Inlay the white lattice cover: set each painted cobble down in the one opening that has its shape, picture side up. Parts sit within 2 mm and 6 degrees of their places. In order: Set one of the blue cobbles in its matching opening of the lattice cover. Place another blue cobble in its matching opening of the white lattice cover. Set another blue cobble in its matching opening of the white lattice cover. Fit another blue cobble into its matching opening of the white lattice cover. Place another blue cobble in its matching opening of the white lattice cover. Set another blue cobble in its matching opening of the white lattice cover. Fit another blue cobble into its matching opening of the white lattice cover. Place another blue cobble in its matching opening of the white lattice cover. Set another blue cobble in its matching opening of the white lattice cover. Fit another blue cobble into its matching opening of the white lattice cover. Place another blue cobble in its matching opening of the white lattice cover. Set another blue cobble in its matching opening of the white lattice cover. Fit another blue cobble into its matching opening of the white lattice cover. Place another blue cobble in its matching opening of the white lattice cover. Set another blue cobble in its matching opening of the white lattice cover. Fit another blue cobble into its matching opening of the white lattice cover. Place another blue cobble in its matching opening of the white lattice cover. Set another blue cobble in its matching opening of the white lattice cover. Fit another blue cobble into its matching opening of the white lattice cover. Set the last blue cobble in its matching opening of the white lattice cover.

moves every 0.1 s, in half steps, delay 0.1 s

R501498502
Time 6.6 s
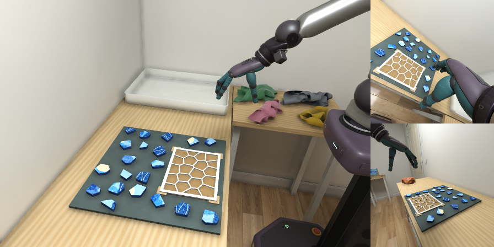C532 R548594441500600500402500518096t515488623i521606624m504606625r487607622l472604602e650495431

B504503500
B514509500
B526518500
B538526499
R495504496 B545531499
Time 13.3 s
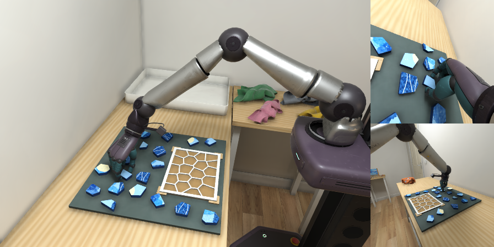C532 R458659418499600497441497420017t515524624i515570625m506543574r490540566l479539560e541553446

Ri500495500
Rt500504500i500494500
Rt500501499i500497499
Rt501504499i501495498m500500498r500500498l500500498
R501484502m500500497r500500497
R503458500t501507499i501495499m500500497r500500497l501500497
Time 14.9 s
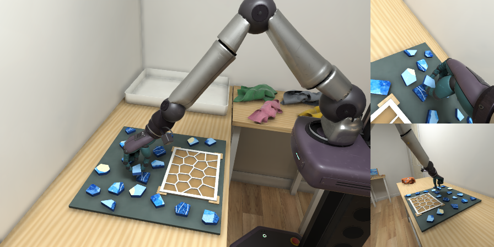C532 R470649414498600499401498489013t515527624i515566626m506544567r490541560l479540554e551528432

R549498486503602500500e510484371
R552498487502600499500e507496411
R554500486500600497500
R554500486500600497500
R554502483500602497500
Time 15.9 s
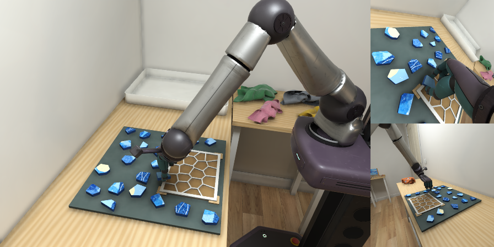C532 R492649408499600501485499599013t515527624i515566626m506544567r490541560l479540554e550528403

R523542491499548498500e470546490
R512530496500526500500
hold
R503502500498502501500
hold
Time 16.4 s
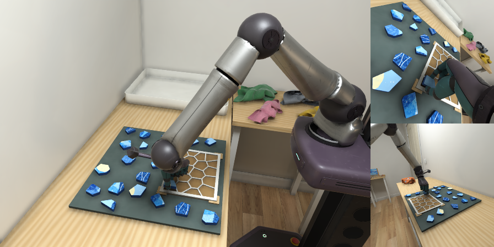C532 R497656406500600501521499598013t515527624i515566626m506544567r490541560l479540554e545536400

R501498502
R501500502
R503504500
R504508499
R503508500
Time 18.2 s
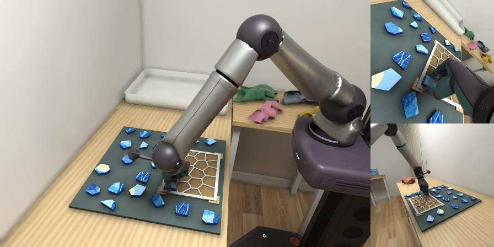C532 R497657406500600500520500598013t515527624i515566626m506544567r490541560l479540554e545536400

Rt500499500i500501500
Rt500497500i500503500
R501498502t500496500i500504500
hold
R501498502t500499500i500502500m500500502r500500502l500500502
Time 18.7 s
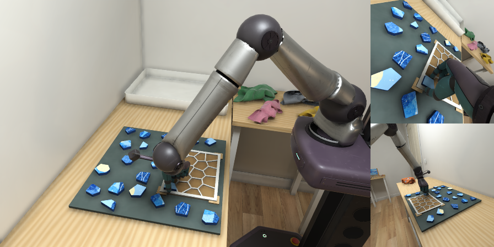C532 R497658406500600500520500598018t515524624i515569626m506544567r490541560l479540554e545536400

R503496500r500499503l500500503
R503478500m500501503
R503462500m500500502r500500502
R502464503m500500502r500500502l500500502
Rm500500502
Rm500500502r500500502
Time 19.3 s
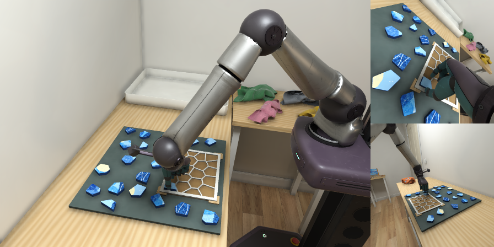C532 R497653406500600500520500598020t515523624i515571626m506544571r491540564l479540558e546533401

Rm500500502l500499501
hold
R500496500500498500500t500495500i500505500m500500501
R489490498500486500500t500492500i500508500m500499501
R476482495500466500500
R457480492500438500500
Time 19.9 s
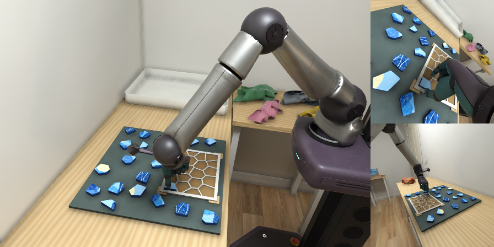C532 R497652406500600500519500598024t515520624i515574626m506544573r491540566l478539559e547533401

R442484488501414502500t500499500e514482495
R431492486501400502500e512484499
R427496484502396503500e508488504
R425500485502394503500e503492515
R428506486502396503500e497500520
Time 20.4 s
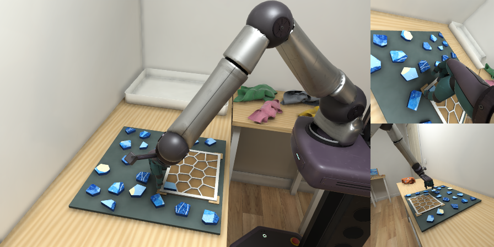C532 R484649403500600501459499591031t515515624i515579626m506543574r491540566l478539559e549529402

R441520486501412502500e489512515
R457532489501434502500
R476530495500462500500
R490516497498482501500
R498504501
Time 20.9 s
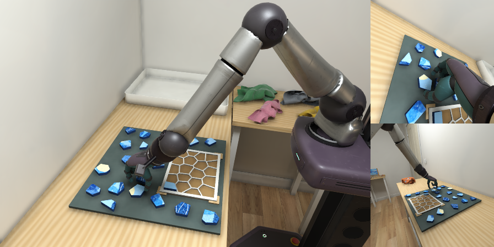C532 R472654401499600502415498552031t515515624i515579626m506543574r491540566l478539559e547531405

hold
hold
R503508500
R503518500
R503524500
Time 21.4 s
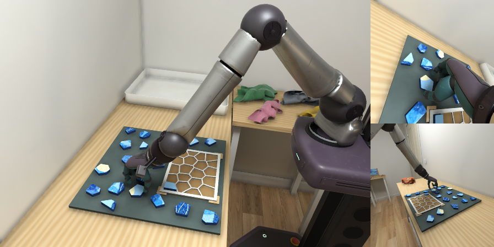C532 R471655400498600501413498550031t515515624i515579626m506543574r491540566l478539559e547532405

R501522502
R501514502
hold
hold
hold
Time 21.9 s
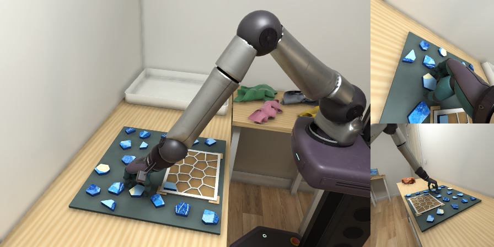C532 R471659400498600501413498550031t515515624i515579626m506543574r491540566l478539559e545535403

Rt500505500i500495500
R501498502500498500500
Rt500505500i500494500
Rt500504500i500493500
Rt500504500i500493500
R503494500t500502500i500496499
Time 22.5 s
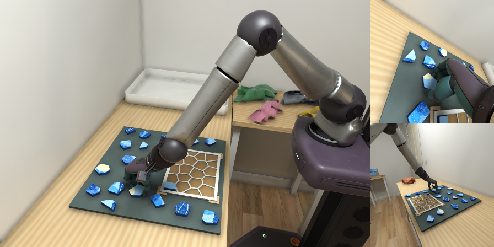C532 R471659400498600501413498549024t515520624i515574626m506543574r491540566l478539559e545535403

R503472500t501505499i501495498m500500498r499500498l501500498
R505450504500498500500m500500497r500500497
R513444518500486500500t500508499i500493499m500500497r500500497l501500497
R522456534500472500500m500500497r500500497
R530474548500458500500e528460522
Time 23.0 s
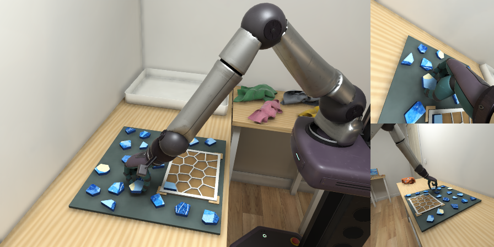C532 R472653401498600501412498547022t515520624i515571625m507543571r490540563l479539557e548530406

R537486555499450498500t500506499i501493499m500500497r500501498l500501498e522468558
R543494555499446498500e517478609
R546496560499442498500e519490659
R547496565499436498500e529502686
R548496569499430498500e544516696
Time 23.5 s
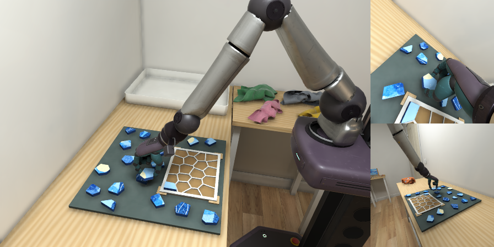C532 R479650412499600500401499513022t515520625i515571626m507543567r490541560l479540555e553524423

R554496577497420500500e561532700
R558496586498412501500e578544693
R565496596500406500500e588554679
R565496603500402500500e587560654
R566498605500400500500e574562619
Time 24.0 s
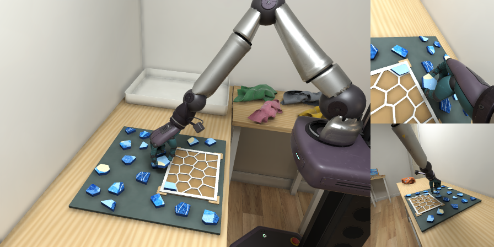C532 R491649428500600500410500455022t515520624i515571626m507543567r490541560l479540555e566529463

R568504604500400500500e556562590
R560518590500410500500
R549536571499428498500
R532540544499452498500
R516528523
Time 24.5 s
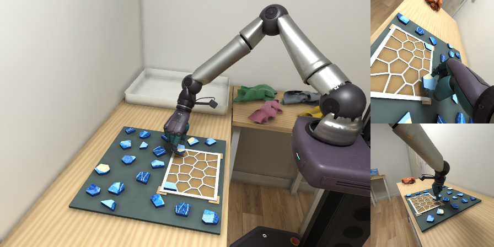C532 R504652449500600501459501409022t515520624i515571626m507543567r490541560l479540555e578542482

hold
hold
hold
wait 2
R500498497
R499498496
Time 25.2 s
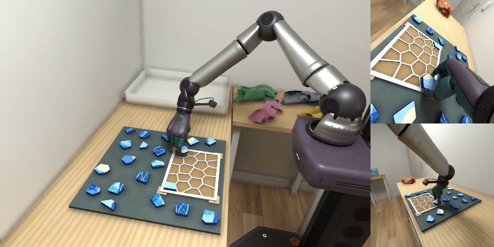C532 R506656452501600501469501405022t515520624i515571626m507543567r490541560l479540555e577546484

hold
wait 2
R502500499
R502504499500498500500
R503508498500496500500
R503510498
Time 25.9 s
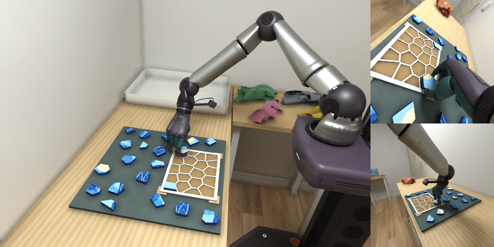C532 R506656451501600501469501405022t515520624i515571626m507543567r490541560l479540555e576546484

R502510499
R502506499
hold
R502500499
hold
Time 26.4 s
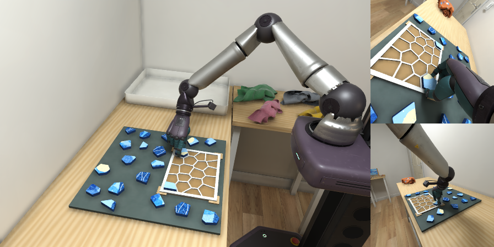C532 R506658451501600501470501405022t515520624i515571626m507543567r490541560l479540555e576547484

hold
Rt500503500i501497500
Rt499500500i500499500
Rt500498500i500502500
Rt500496500i500504500
Rt501492500i500510500m500500502r500500501l500500501
R502496499t500495500i500508500m500500504r500500502l500499502
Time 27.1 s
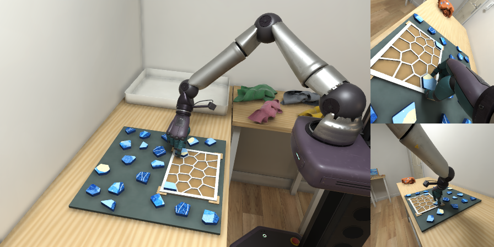C532 R506658451501600501470501405026t514518625i515574626m507543567r490541560l479540555e576548484

R502478499t500497500i500504500m500500505r500500503l500499504
R500458503500502500500m500500504r499500503l500499503
R487454527500516500500
R474462556498534501500m500500502r500500502l500500501
R451478595497558502500t500501500
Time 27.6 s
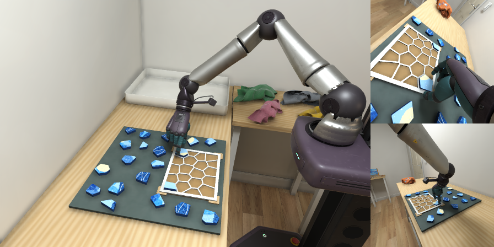C532 R505653452501600501468501405035t515512625i515581626m507543573r490541564l478539558e577544484

R438492622497574502500
R439514621497572502500r500500501
R450530598498560504500
R471530558500538503500
R487516527
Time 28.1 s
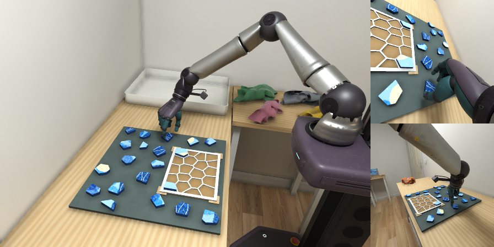C532 R493652475499600498429498430034t515513625i515581626m507543574r490541566l478539559e580547487

hold
hold
hold
hold
R502510499
R500520497
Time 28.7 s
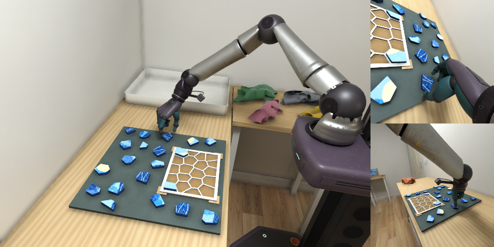C532 R491654478498600498423498436034t515513625i515581626m507543574r490541566l478539559e580549487

R500526497
R502522499
R502514499
hold
hold
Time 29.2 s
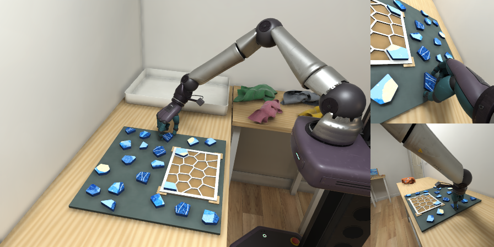C532 R491659478498600498423498436034t515513625i515581626m507543574r490541566l478539559e579552488

hold
Rt500505500i500495500
hold
Rt500505500i500494500
Rt500505500i500493500
Ri500493500
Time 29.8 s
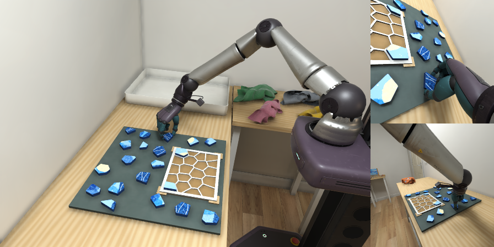C532 R491659478498600498423498436027t515518625i515575626m507543574r490541566l478539559e579552488

R502494499t500502499i500495499
R502472499t501505499i501494499m500500497r500500498l501500498
R505448496500502500500r500500497
R521444485500510500500t501509499i501493499m500500497l501500497
R545456467502522499500t500508499m500500497r500500497
R578474444500542497500
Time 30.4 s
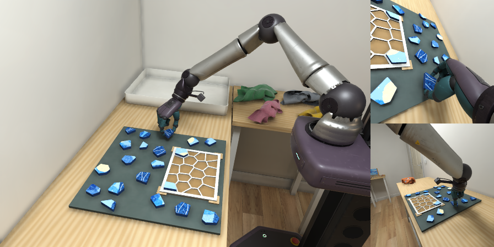C532 R492653477498600499422498437025t515518624i515573626m507543571r490540563l479539557e581547487

R605484424500556497500t500507499m500500497r500501498l500501498
R626492411500566497500
R632496406500570497500
R634502405500572497500
R629510409502568496500
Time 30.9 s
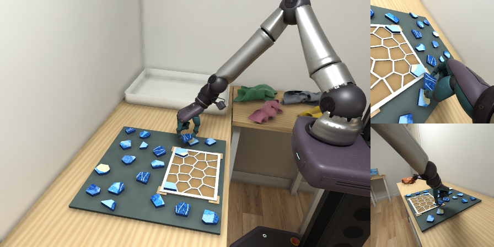C532 R513649462499600499404499473025t515518624i515573626m507543568r490541561l479540554e595529482

R611526424502558496500e515512514
R582538443500542497500e496544532
R548534468500526497500
R522518486
hold
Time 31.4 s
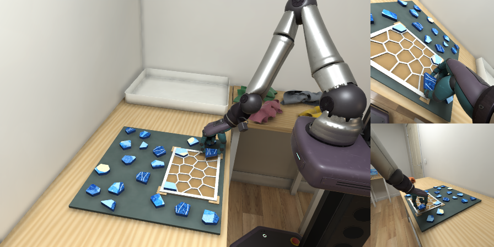C532 R535654447501600499401501512025t515518624i515573626m507543568r490541561l479540554e598532485

hold
R502500499
hold
R498504501
R497506502500498500500
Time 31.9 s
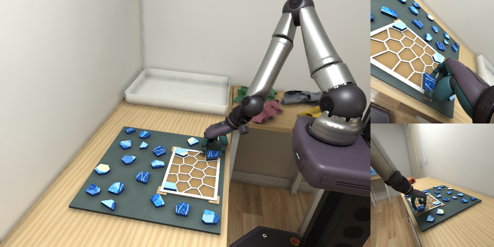C532 R536655447502600500401502514025t515518624i515573626m507543568r490541561l479540554e597532485

R498508501
R500508500
R502508499
R502508499
R502506499
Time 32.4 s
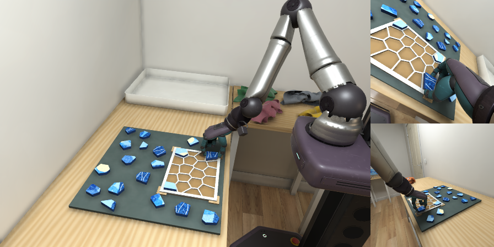C532 R535657447502600500401502513025t515518624i515573626m507543568r490541561l479540554e597534486

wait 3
Rt500503500i500496500
Rt500499500i500499500
Rt500498500i500502500
Rt500496500i500504500
Rt500493500i500510500m500500502r500500501l500500501
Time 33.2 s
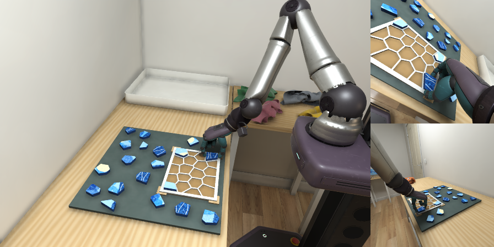C532 R535658447502600500401502513028t515516625i515575626m507543568r490541561l479540554e596535487

R502496499t500495500i500507500m500500504r500500502l500499502
R502478499t500499500i500504499m500500505l500498503
R498458497i500500499r500500502
R480454493500494503500m500501503r499500502l500500502
R452462485500488503500
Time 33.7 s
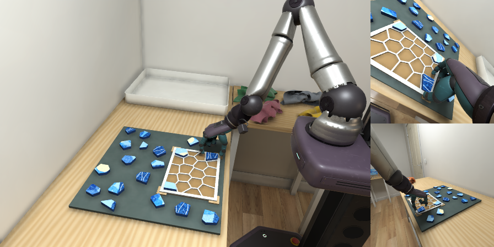C532 R535655447502600500401502513036t515512625i515582625m507543573r490541563l479538557e597531484

R414474476500480503500r500500502l501500502e447478462
R381484465501472502500e418490456
R362492460500468503500r500499501l500500501
R354496455500466503500r500499501
R353500458500466503500
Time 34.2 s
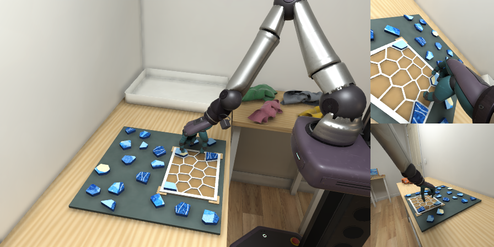C532 R513650441500600500400500495036t515512625i515582625m507544574r490541566l479539560e585526475

R359504459501466504500
R383518464501472504500
R414532474500478503500
R451528486
R479516495
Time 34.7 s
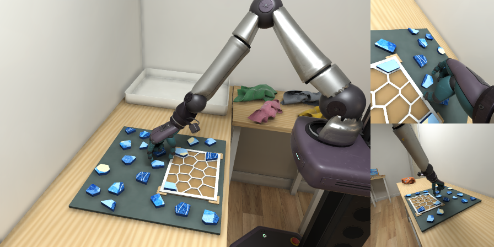C532 R486653433499600500404499474036t515512625i515582625m507544574r490540566l478539560e565531463

hold
hold
hold
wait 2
R503498500
R504498502
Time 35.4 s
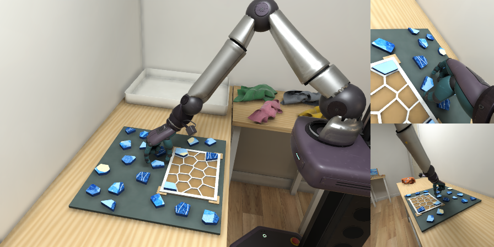C532 R485655433498600499404498473036t515512625i515582625m507544574r490540566l478539560e562534463

hold
hold
hold
R502510499
R502518499
R502526499
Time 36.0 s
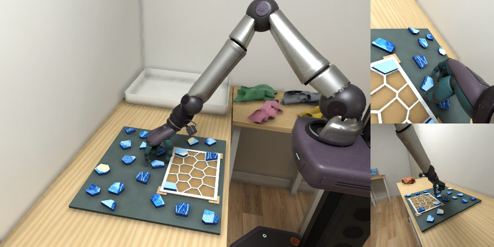C532 R485655433498600499404498473036t515512625i515582625m507544574r490540566l478539560e562534463

R500522500
R500516500
R503510500500498500500
R503510500t500501500
hold
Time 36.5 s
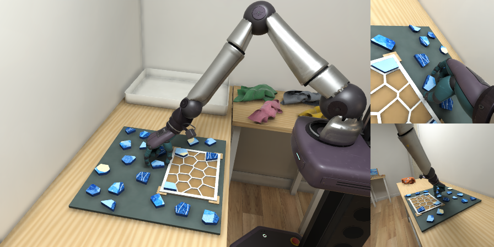C532 R485658433499600499404499473037t515511624i515582625m507544574r490540566l478539560e561537464

R503510500500500503500
Rt500502500
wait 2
R504514499
R504520499
Rt499503500
Rt500503501
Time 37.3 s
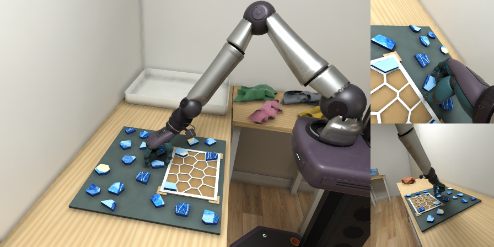C532 R485658433499600499404499472037t515511624i515582625m507544574r490540566l478539560e560537464

hold
Rt500504501
hold
hold
R506526501
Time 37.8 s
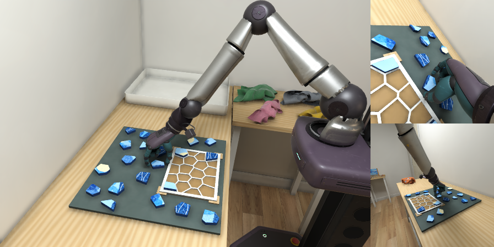C532 R485658433500600500404500473037t515511624i515582625m507544574r490540566l478539560e560536463

R506530501
Rt500505501
hold
hold
R506536501
R506540501
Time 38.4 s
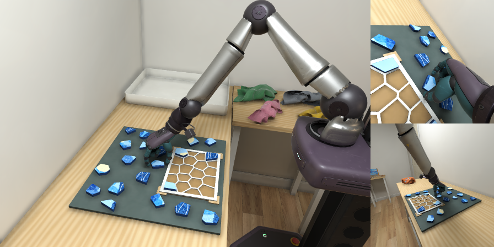C532 R485658433500600500404500473036t515511625i515582625m507544574r490540566l478539560e559536462

R507542500
Rt499506500
hold
hold
R507546500
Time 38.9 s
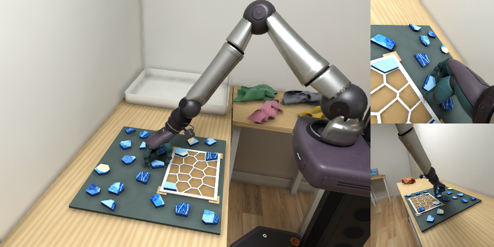C532 R484658433501600500404501473037t515511624i515582625m507544574r490540566l478539560e559536461

R509550499
Rt499507500
R510550500
Rt500508501
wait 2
R508544501t501505501i501497500
R508538501t501506500i501494500m500500497r500500498l501501498
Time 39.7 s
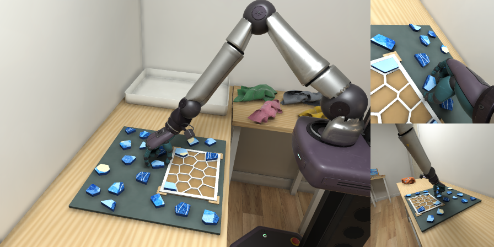C532 R485658433501600500404501473037t514511624i515582625m507544574r490540566l478539560e559536461

Rr500500497l501500497
Rt500507500i500496500m500500497r500500497l501500497
R507542500t500503501i499502500m500500502r500500502l500500502
R507548500t500504501r500500502l500500502
Rt500505502r500500502
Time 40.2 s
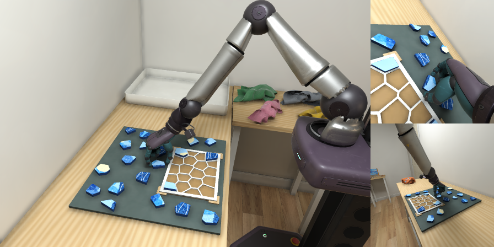C532 R485658433500600500404500473034t515511623i515577625m507544573r490540565l479539558e559536462

Rl500500501
Rt499506502
Rt499507502
hold
R509548499t499508501
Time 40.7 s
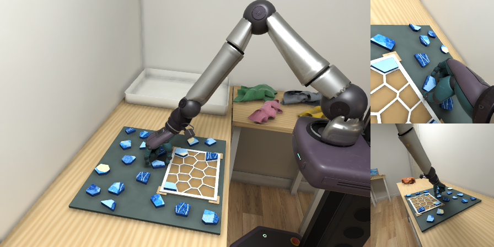C532 R484658433501600500404501473035t515511624i515579625m507544574r490540566l479539560e559536461

R510540500t499509501
R510530500
R508528501t500510500
hold
hold
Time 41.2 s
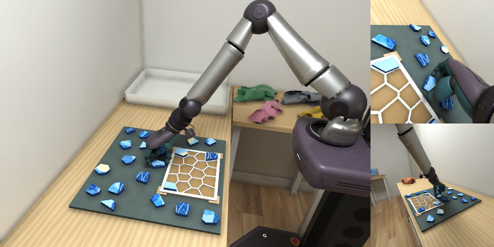C532 R485658433501600500404501473033t515513625i515579625m507544574r490540566l479539560e559535461

Rt500509499
Rt500504499
Rt501501500
Rt501500500
Rt501499500
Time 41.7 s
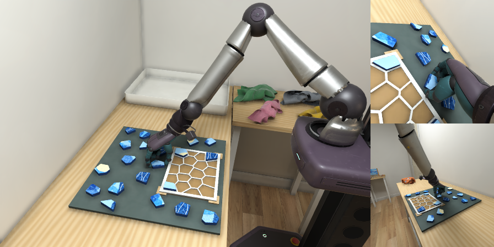C532 R485660433499600500404499472028t515519624i515579625m507544574r490540566l479539560e560538465

Rt501498500
Rt501498501
Rt501497501
R502512499
R499510498t500496501
hold
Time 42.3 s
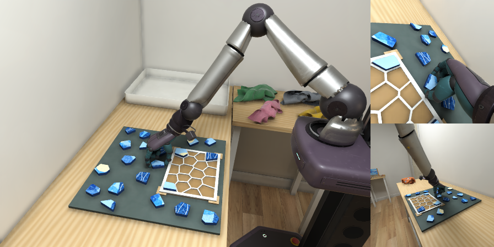C532 R485660433499600499404499472029t515518624i515579625m507544574r490540566l479539560e560538465

R500508500t500496501
hold
hold
hold
R504502499t500498500
R504496499
